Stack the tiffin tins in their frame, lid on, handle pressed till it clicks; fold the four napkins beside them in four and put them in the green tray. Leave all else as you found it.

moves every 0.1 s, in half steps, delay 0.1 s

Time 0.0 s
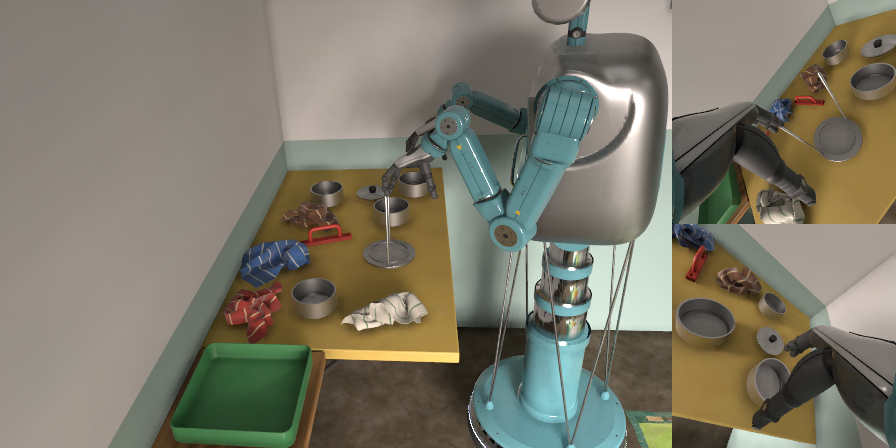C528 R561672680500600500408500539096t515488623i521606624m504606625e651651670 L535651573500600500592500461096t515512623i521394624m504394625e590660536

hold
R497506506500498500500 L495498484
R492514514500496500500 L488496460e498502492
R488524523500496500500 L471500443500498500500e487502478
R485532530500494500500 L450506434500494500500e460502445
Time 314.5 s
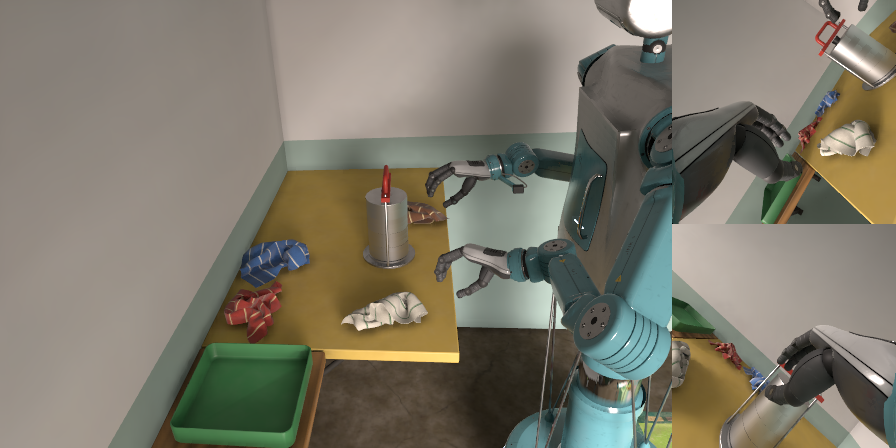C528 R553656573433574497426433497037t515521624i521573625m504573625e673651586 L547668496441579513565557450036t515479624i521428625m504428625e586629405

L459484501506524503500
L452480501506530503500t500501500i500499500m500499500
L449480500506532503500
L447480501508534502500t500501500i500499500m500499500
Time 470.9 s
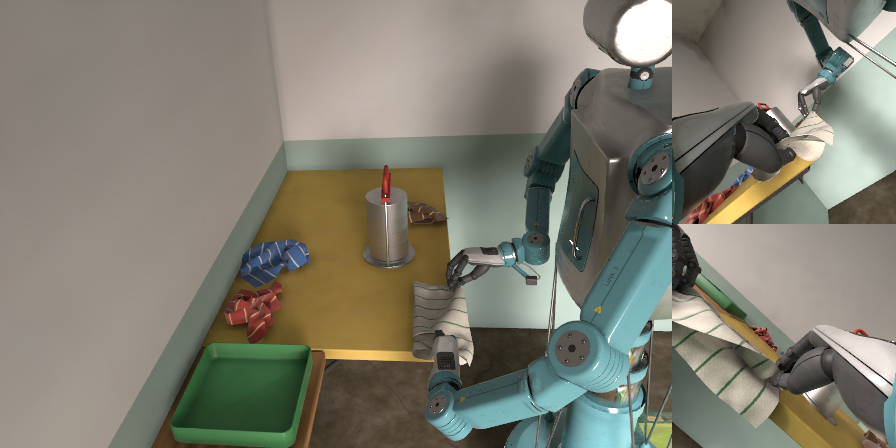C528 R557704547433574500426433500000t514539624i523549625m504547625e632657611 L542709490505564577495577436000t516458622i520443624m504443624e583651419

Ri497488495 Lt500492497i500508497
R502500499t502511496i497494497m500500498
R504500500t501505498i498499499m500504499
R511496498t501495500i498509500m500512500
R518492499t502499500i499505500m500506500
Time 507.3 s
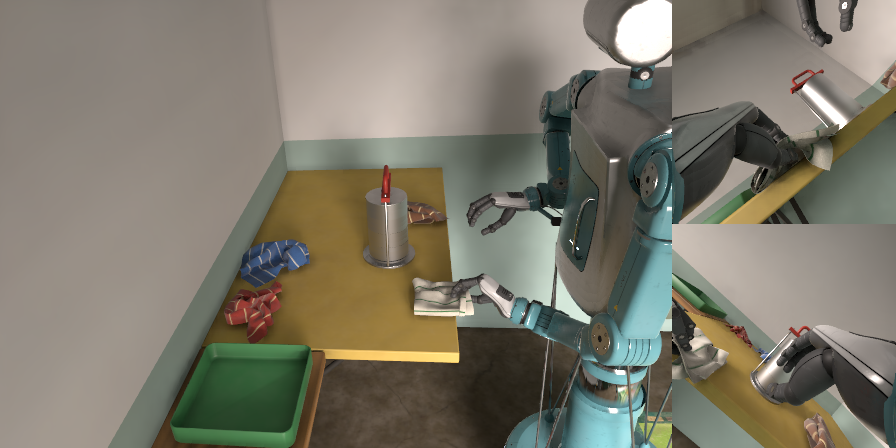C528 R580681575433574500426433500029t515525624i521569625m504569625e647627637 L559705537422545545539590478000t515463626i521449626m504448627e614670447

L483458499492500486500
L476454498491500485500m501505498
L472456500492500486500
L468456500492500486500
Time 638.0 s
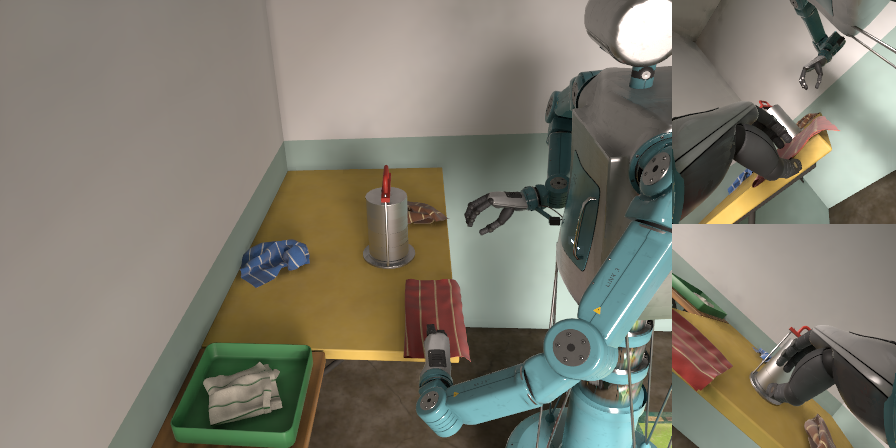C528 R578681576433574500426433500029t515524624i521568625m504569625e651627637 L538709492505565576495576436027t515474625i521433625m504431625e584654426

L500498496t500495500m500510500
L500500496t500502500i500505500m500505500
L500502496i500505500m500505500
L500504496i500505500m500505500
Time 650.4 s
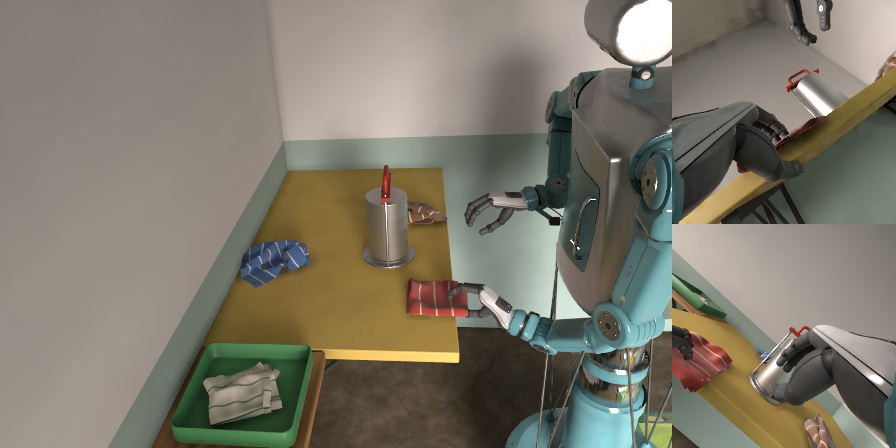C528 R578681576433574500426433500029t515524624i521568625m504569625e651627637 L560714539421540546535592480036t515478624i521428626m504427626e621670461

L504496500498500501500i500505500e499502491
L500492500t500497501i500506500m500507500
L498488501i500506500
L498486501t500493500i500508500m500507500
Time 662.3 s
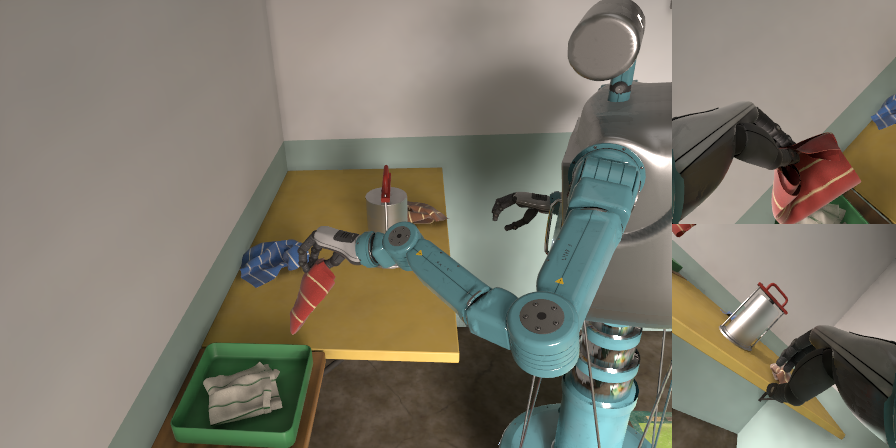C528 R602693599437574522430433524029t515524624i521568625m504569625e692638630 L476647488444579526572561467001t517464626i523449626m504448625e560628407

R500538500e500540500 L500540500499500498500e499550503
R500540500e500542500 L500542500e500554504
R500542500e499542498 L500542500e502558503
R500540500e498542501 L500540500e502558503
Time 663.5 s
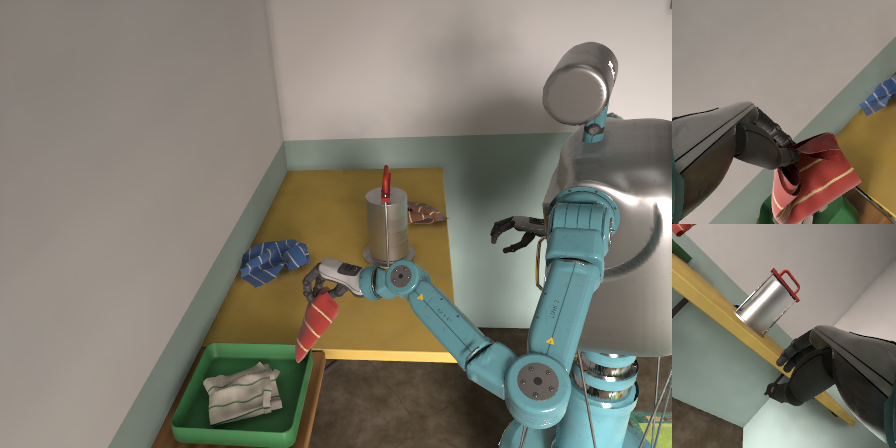C528 R602711599437574522430433524029t515524624i521568625m504569625e693657630 L476664488444579526571562467001t517464626i523449626m504448625e562658410

hold
hold
hold
hold
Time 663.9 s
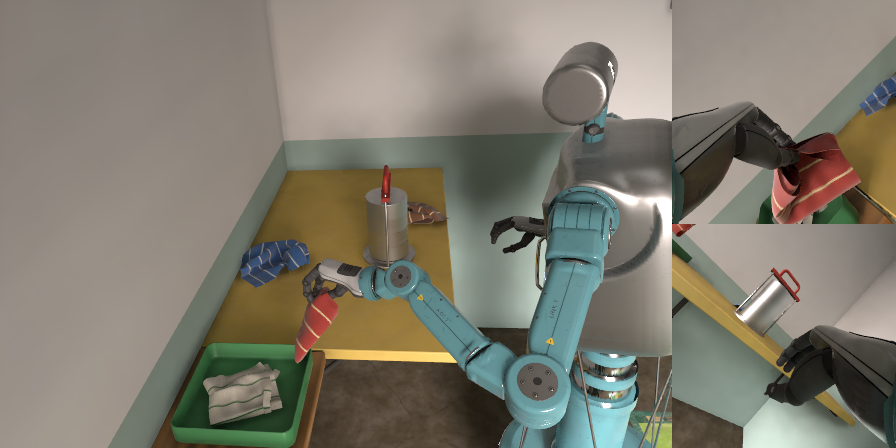C528 R602711599437574522430433524029t515524624i521568625m504569625e693657630 L476664488444579526572562467001t517464626i523449626m504448625e562658410

hold
hold
hold
L487498494497500495500
L472496488495500487500
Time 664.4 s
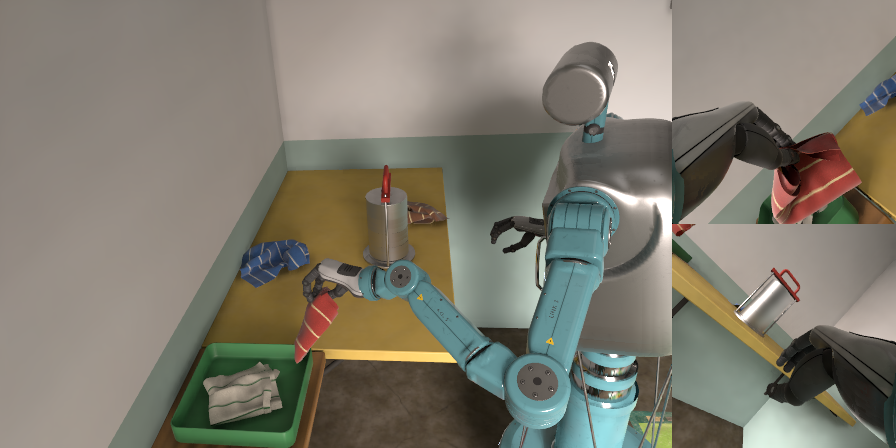C528 R602711599437574522430433524029t515524624i521568625m504569625e693657630 L476664488445579526572561467001t517464626i523449626m504448625e562658410

L458492483491500480500
L450490478488500477500
L447488473490498476500
L447488473490498476500
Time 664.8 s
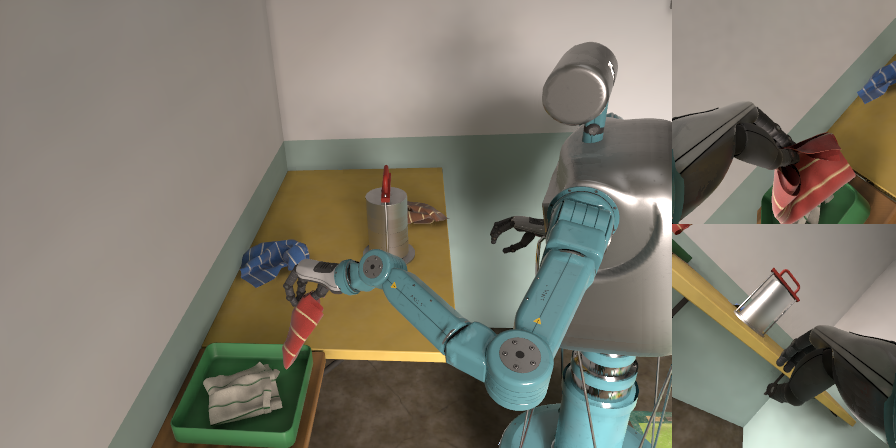C528 R602711599437574522430433524029t515524624i521568625m504569625e693657630 L467663484457588519580547463001t517464626i523450626m504448625e554647410

L446488476489500474500
L447490478487502475500
L447490478488500477500
L448490479488500477500
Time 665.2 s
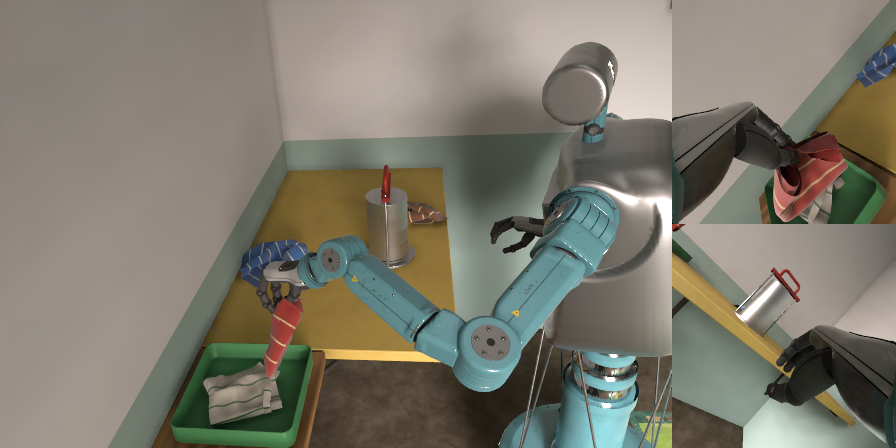C528 R602711599437574522430433524029t515524624i521568625m504569625e693657630 L456661478475596512587528460001t517465626i523450626m504448625e544645418

L458490483491500480500
L470492488495500487500
L484496493497500495500
hold
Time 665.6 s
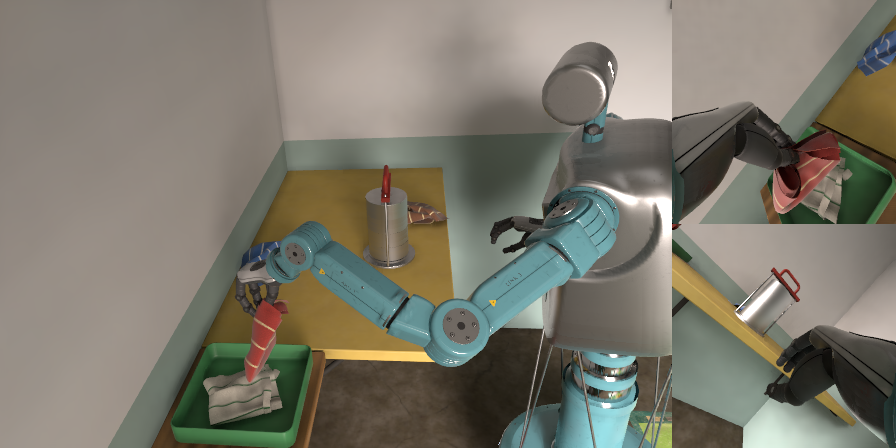C528 R602711599437574522430433524029t515524624i521568625m504569625e693657630 L448660475487599507590514458001t517465626i523450626m504448625e534644429

hold
hold
hold
hold
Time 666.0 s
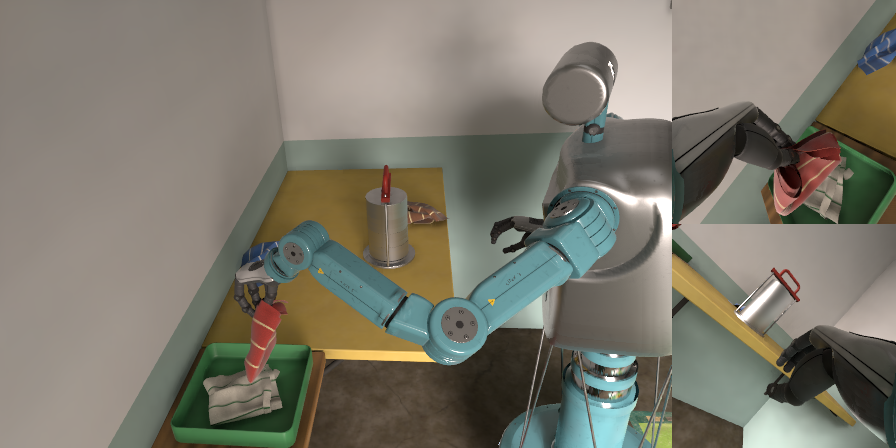C528 R602711599437574522430433524029t515524624i521568625m504569625e693657630 L448660475487599506590514458001t517465626i523450626m504448625e534644430

hold
hold
L501500497
L501500495 B500500498
L503500489499498498500 B500500497
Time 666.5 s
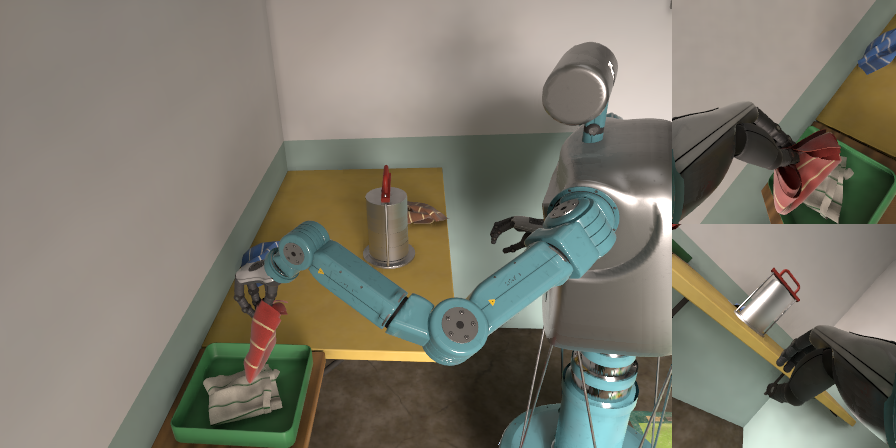C528 R602711599437574522430433524029t515524624i521568625m504569625e693657630 L448660475487599506590514458001t517465626i523450626m504448625e534644430

L504500486 B500500495
L504500484500498500500 B501500494
L506500478500496500500 B501499493
L505500474500496500500 B501499492
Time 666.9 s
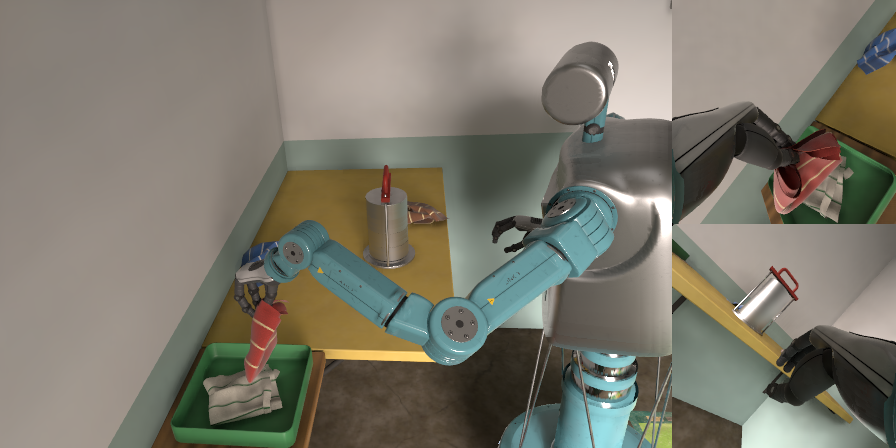C528 R603711599437574523430433525029t515524624i521568625m504569625e694657630 L448660475487599506590514458001t517465626i523450626m504448625e533643430

L508500470500496500500 B501499490
L507500465500496500500 B501500489
L509500464500494500500 B501500488
L509500460500494500500 B501499487
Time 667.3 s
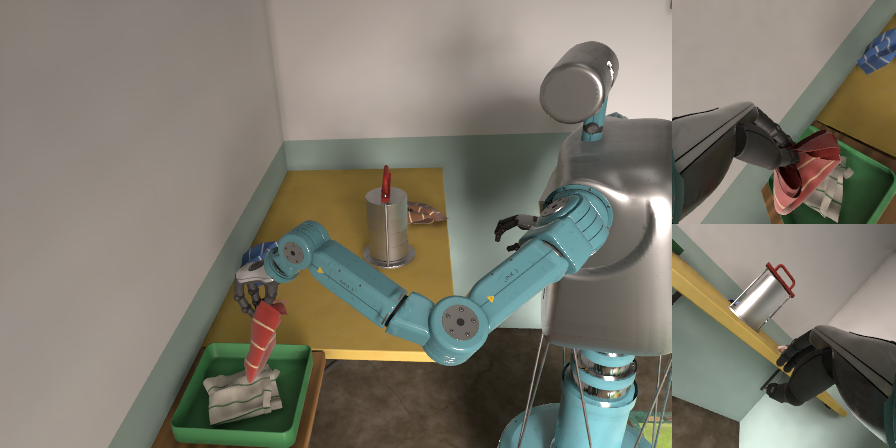C528 R606711601438574525431433528029t515524624i521568625m504569625e698657628 L448660475487599506590514458001t517465626i523450626m504448625e534643429

L510500457500494500500 B501499486
L511500456500494500500 B502499485
L512500453500494500500 B502499484
L511500452500494500500 B501499484
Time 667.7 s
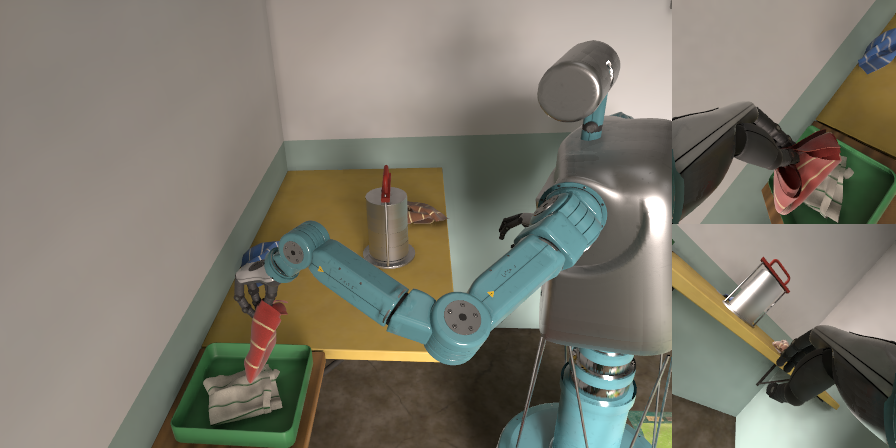C528 R609711603439574527432433531029t515524624i521568625m504569625e702657627 L448660475487599506590514459001t517465626i523450626m504448625e534640427

L513498451500494500500 B501499484
L513500448500492500500 B502499483
L512502446499492498500 B502499482
L513500448499494498500 B502499482
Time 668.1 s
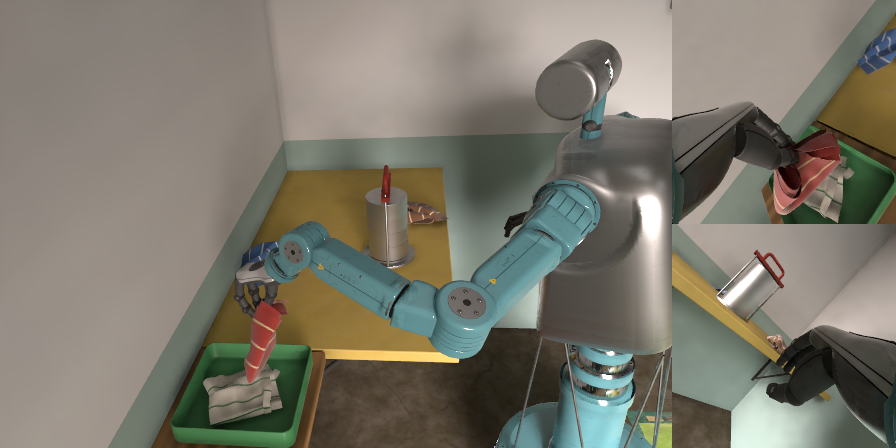C528 R614711606441574531434433534029t515524624i521568625m504569625e708657624 L448660475487599506590514459000t517465626i523450626m504448625e535634425

L513498448500494500500 B501499483
L513498448502492499500 B501499483
L513498448502492499500 B502499483
L511498447500492500500 B502499483
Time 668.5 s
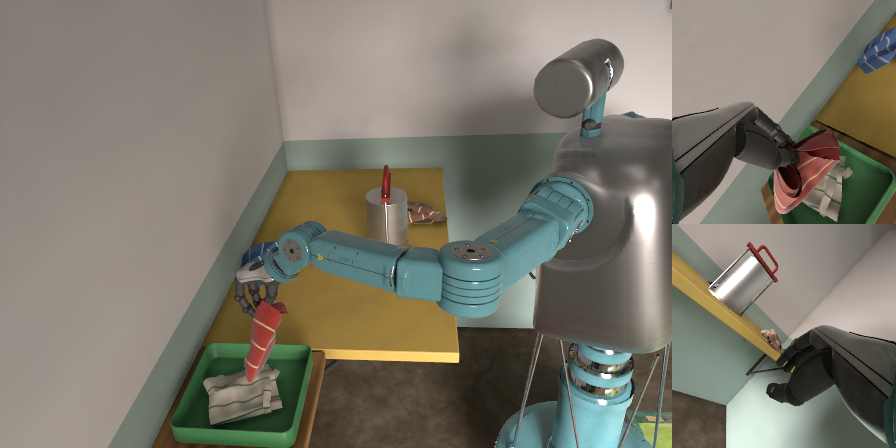C528 R619711608442574534436433538029t515524624i521568625m504569625e713657621 L448660475488599506590513458000t517465626i523450626m504448625e538615425

L512500449500494500500 B502499483
L513500448500494500500 B501499483
L511500452500494500500 B501499484
L510500454500494500500 B502499485
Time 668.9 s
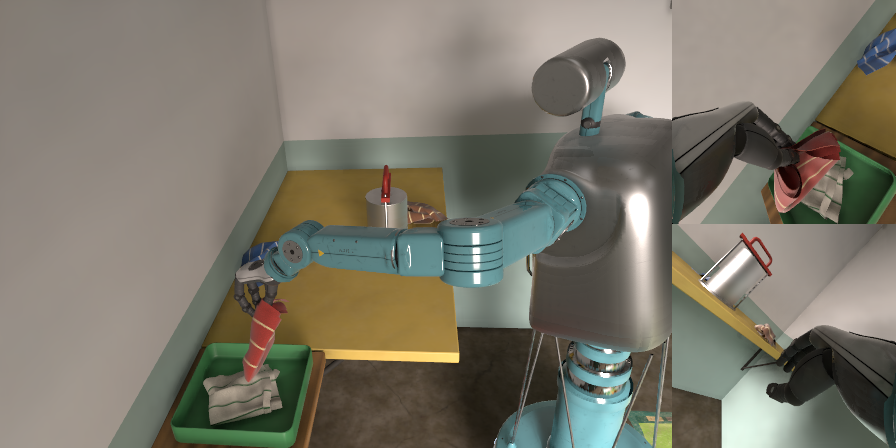C528 R623711610444574537438433541029t515524624i521568625m504569625e719657618 L448660475488599506590514458000t517465626i523450626m504448625e539605429

L510500457500494500500 B502499486
L509500460500494500500 B501499487
L510500462499494498500 B501499488
L510500466499494498500 B501500489
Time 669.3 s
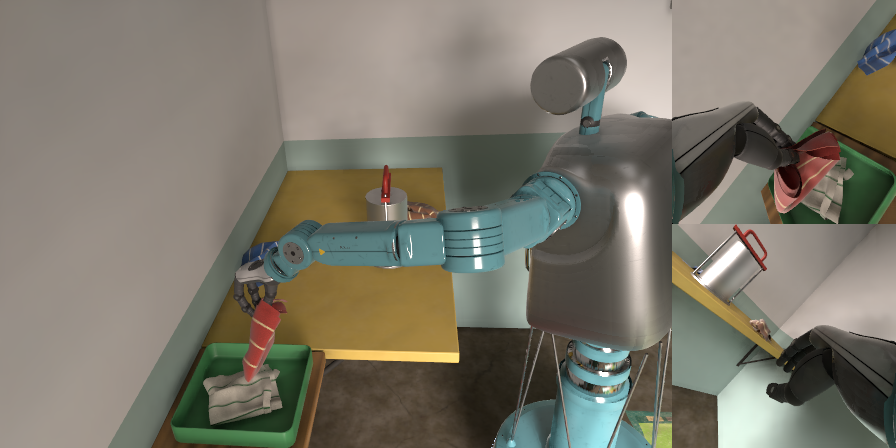C528 R627711612446574539440433544029t515524624i521568625m504569625e723657615 L448660475487599506590514458000t517465626i523450626m504448625e540602432

L508500470500496500500 B501500489
L507502473500496500500 B501499490
L505500476 B501499492
L503500482500498500500 B500500494
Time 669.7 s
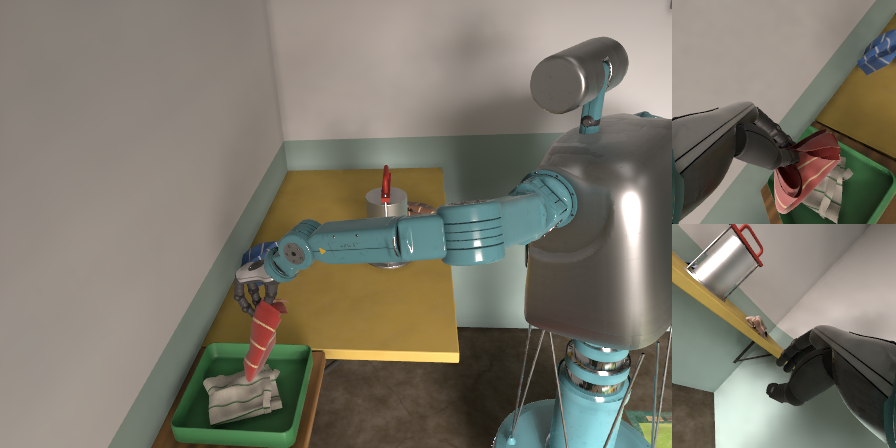C528 R630711612447574541441433546029t515524624i521568625m504569625e726657613 L448660475488599506590514459000t517465626i523450626m504448625e540600434

L503500485500498500500 B500500495
L504500486 B500500496
hold
L501500497
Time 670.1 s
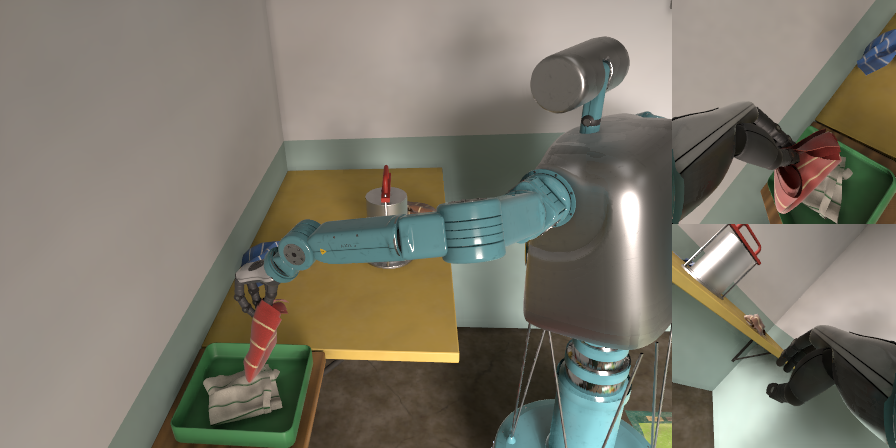C528 R632711613448574542442433547029t515524624i521568625m504569625e728657612 L448660475488599506590514458000t517465626i523450626m504448625e540600434

hold
hold
hold
hold
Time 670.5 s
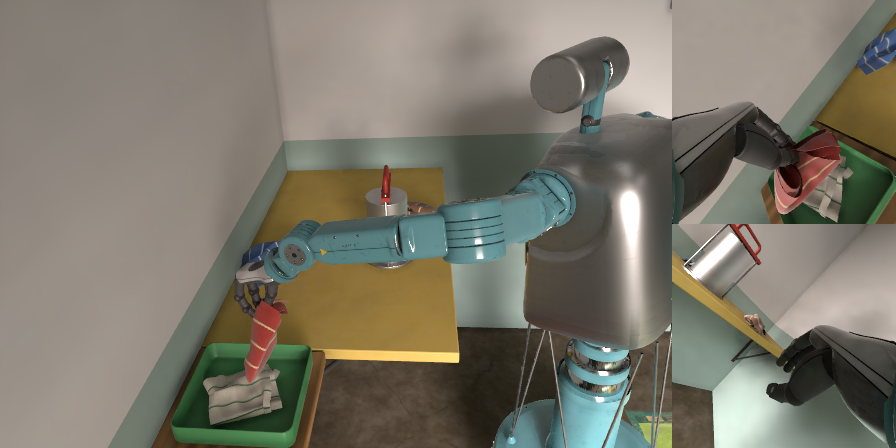C528 R632711613448574542442433546029t515524624i521568625m504569625e728657612 L448660475488599506590514458000t517465626i523450626m504448625e540600434

hold
hold
hold
L485500497
L465502495501500502500
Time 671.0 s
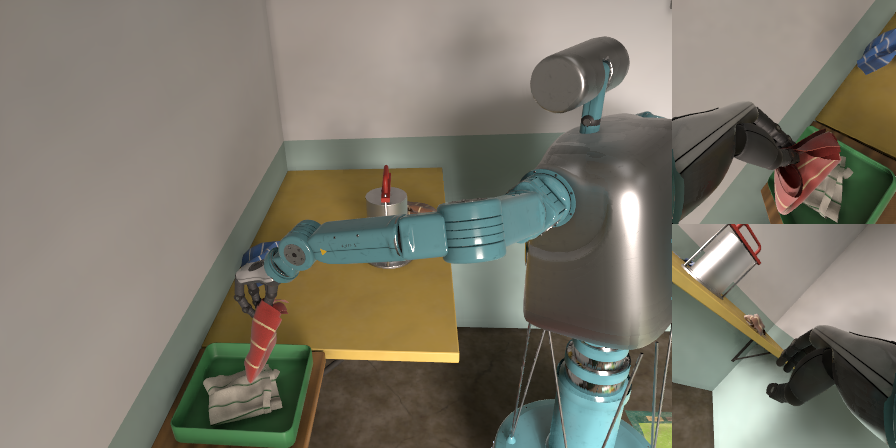C528 R632711613448574542442433546029t515524624i521568625m504569625e728657612 L448660475488599506590514458000t517465626i523450626m504448625e540600434

L448504494502500503500
L438504493501500506500
L435506492502500508500
L436510494502500508500
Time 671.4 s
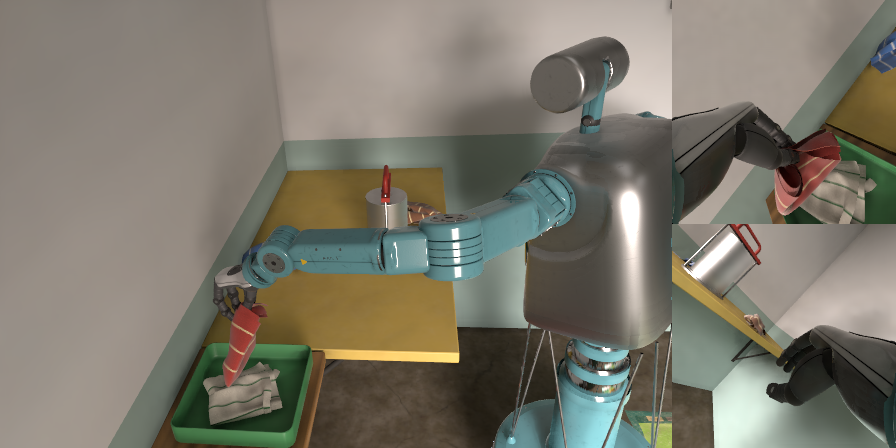C528 R632711613448574542442433546029t515524624i521568625m504569625e728657612 L436660473485599507589517458000t517465626i523450626m504448625e534608437

L443512494502500508500
L451514496502498508500
L460516498502498508500
L464518498502500508500
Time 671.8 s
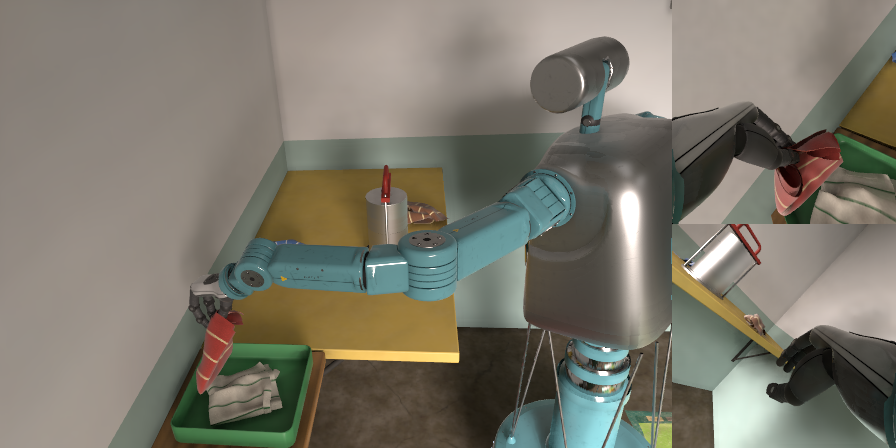C528 R632711613448574542442433546029t515524624i521568625m504569625e728657612 L424663473480598510588522459000t517465626i523450626m504448625e526619442

L468524498502500508500
L474528499502500508500
L486530499
L498532497
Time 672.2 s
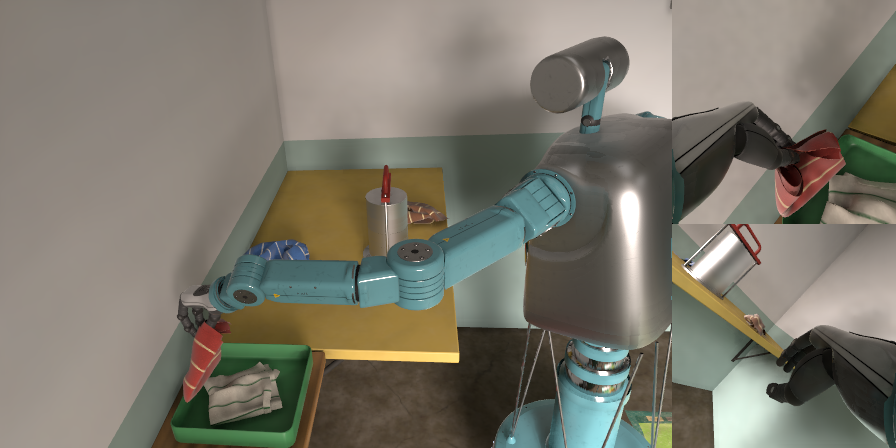C528 R632711613448574542442433546029t515524624i521568625m504569625e728657612 L418668472475596512587528459001t517465626i523450626m504448625e521627447

L507532496
L510528497
L515528498
L517528497
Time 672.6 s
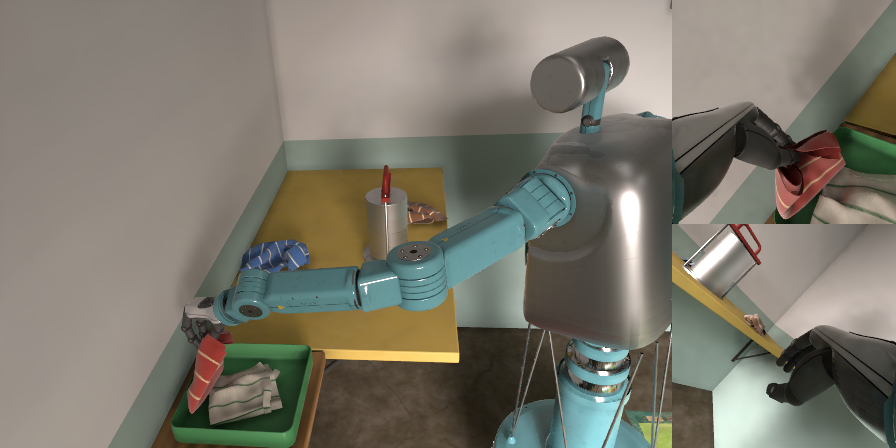C528 R632711613448574542442433546029t515524624i521568625m504569625e728657612 L419675472475596511587528459001t517465626i523450626m504448625e522627447

L521528497
L524526497
L526526496
L526524496
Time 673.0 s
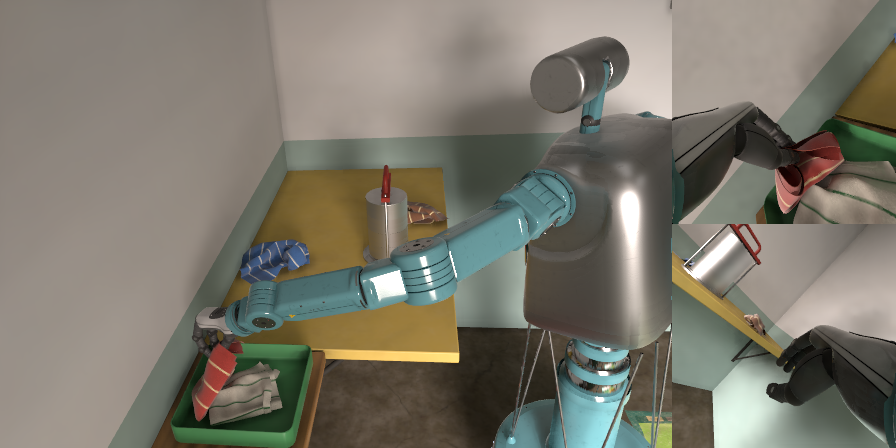C528 R632711613448574542442433546029t515524624i521568625m504569625e728657612 L424681471475596511587528459001t517465626i523450626m504448625e524623444

L526522496
L526522496
L525522495
L525520495501500502500
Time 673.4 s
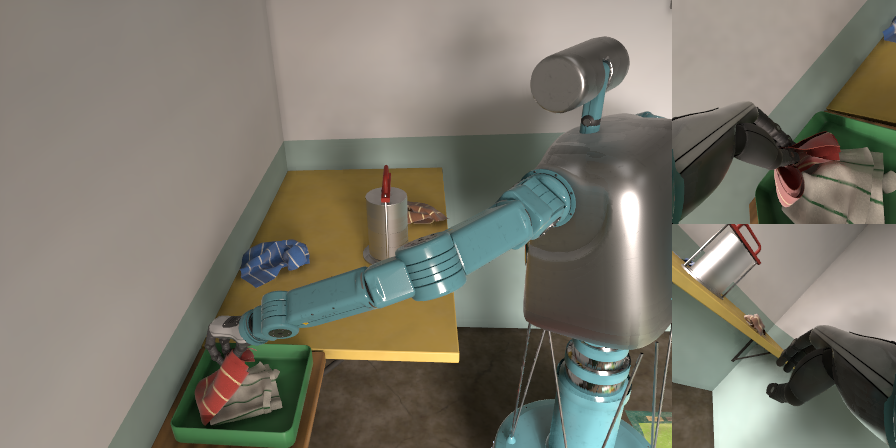C528 R632711613448574542442433546029t515524624i521568625m504569625e728657612 L430686470475596511587528459001t517465626i523450626m504448625e527619441

L523520496502500503500
L523520496502500503500
L521516497
L515510498501500502500
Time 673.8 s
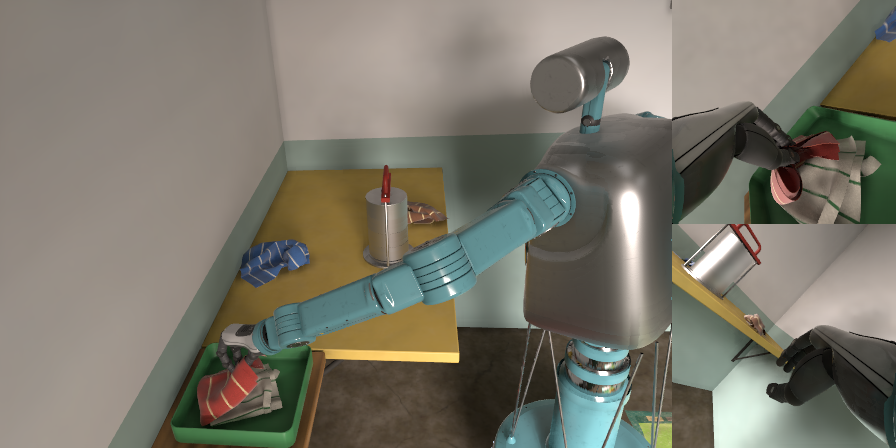C528 R632711613448574542442433547029t515524624i521568625m504569625e728657612 L435690469472595512586530460001t517465626i523450626m504448625e529619438

L509506499e508510490
hold
hold
hold
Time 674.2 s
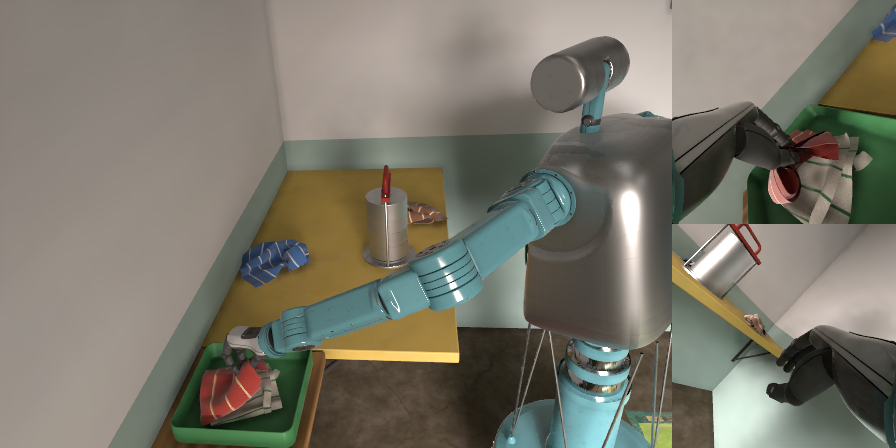C528 R632711613448574542442433546029t515524624i521568625m504569625e728657612 L436691469472595513586531460001t517465626i523450626m504448625e531620436

hold
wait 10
L503504498501504502500
L510508497502510503500
L513510499503516505500
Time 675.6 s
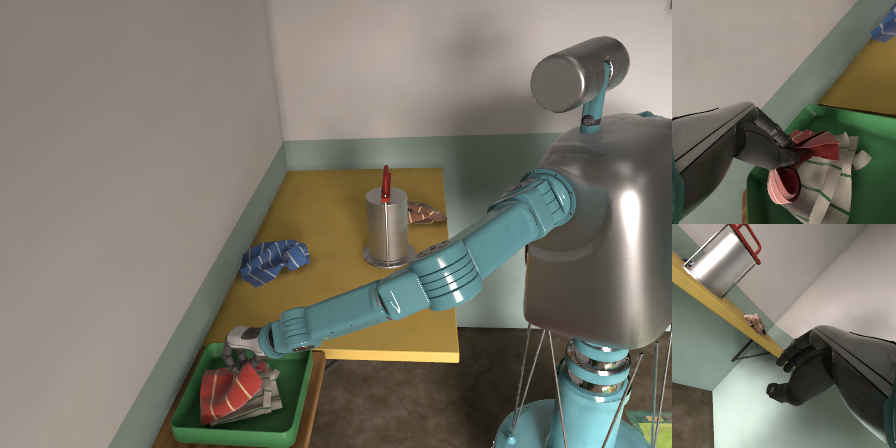C528 R632711613448574542442433547029t515524624i521568625m504569625e728657612 L436691469472595513586531459001t517465626i523450626m504448625e532621436

L516514500503520505500e519538484
Re499500503 L516514500503520505500e518542487
Re499498503 L516514500503522505500e515540491
Re500498500 L515512503505522504500e510534497
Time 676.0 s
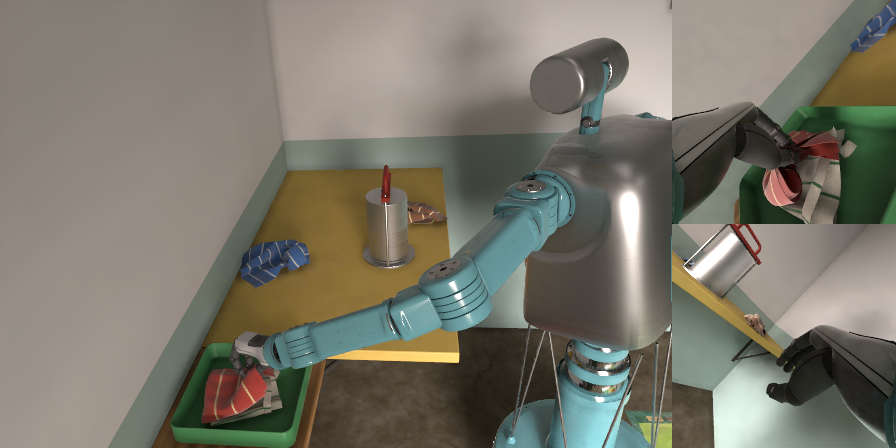C528 R632711613448574542442433547029t515524624i521568625m504569625e728657612 L440694469470594519578535449001t517465626i523450626m504448625e535629433

L514514501505520504500e509534499
L513512502504520502500e504532502
L513510502502520503500e500530504
L510508501502518503500e497524506
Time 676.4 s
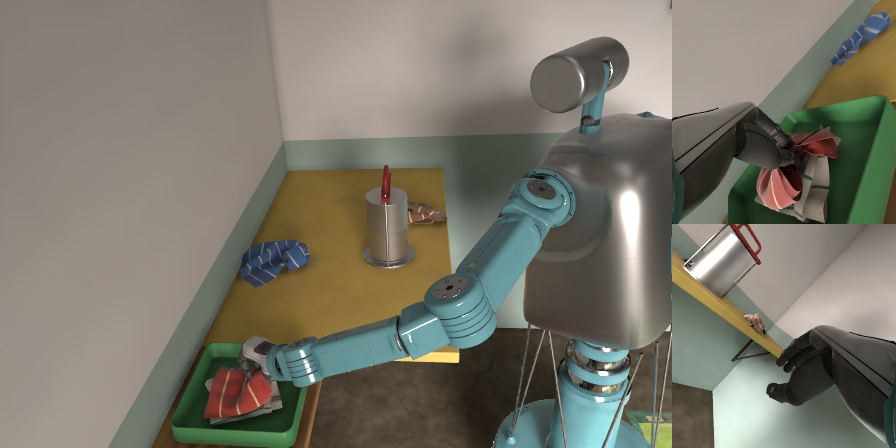C528 R632711613448574542442433547029t515524624i521568625m504569625e728657612 L443697469471592526568539438000t517465626i523450626m504448625e537636433

L507508500503514501500e500516507
hold
hold
hold
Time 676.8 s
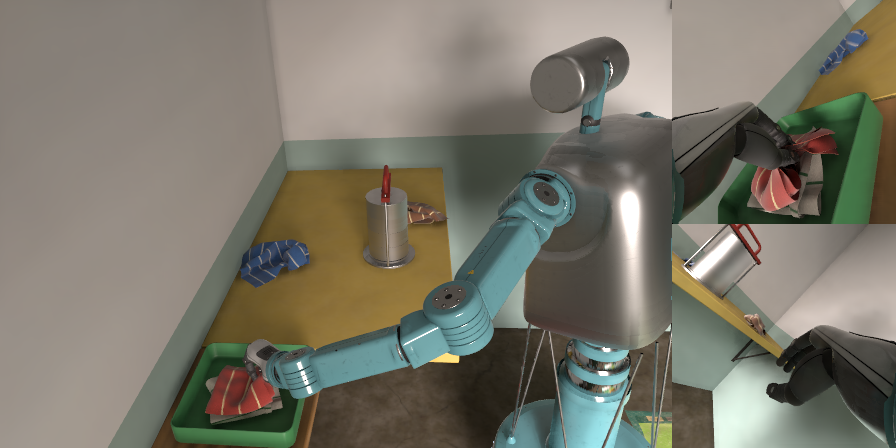C528 R631711613448574542442433547029t515524624i521568625m504569625e728657612 L444698470473591530561541432000t517465626i523450626m504448625e536640434

L498498501501500502500
L496496505502498503500t500480493i498509496m501505498
L494496506505494504500t499492497i498499499m500498500e508518498
L494494506506494506500t498494498i499498500m500499500e512524497
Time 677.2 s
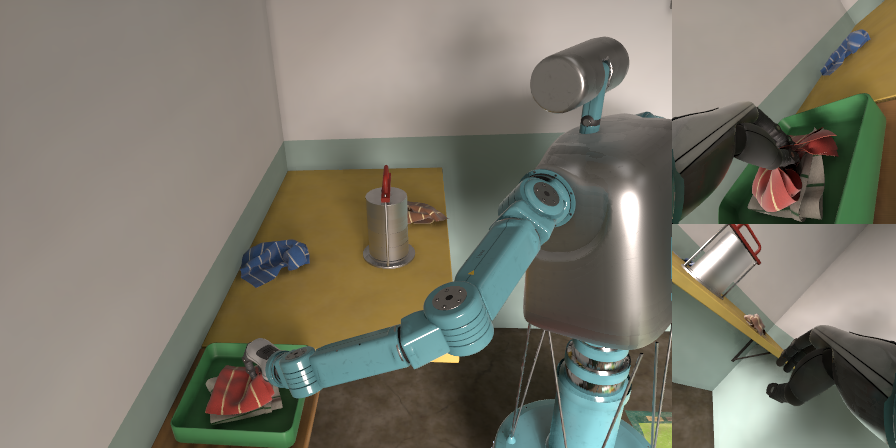C528 R632711613448574542442433546029t515524624i521568625m504569625e728657612 L444698470471591531562542434001t517465626i522450626m504448625e537640434

L492494507507494508500t498500498i499490501m500493500e511522498
L492494507507494508500t499495498i500493500m500497500e511518498
L494494506506496506500t500501498i500488497m500492500e507516500
L498496504504496502500t500508500i500487499m500490500e509514499
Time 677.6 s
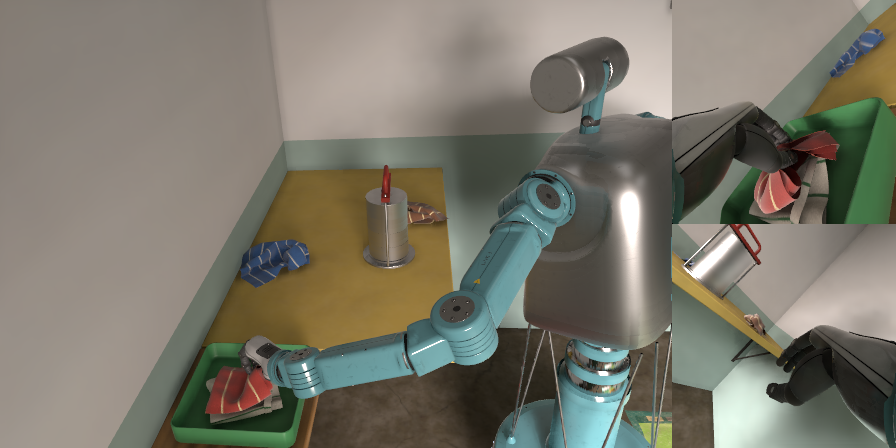C528 R632711613448574542442433547029t515524624i521568625m504569625e728657612 L442696472465587534562549439004t515463624i521444626m504443625e539645433

L499498503t500515500i500486500m500486500
Lt500514500i500490501m500488500
Lt500509500m500493500
hold
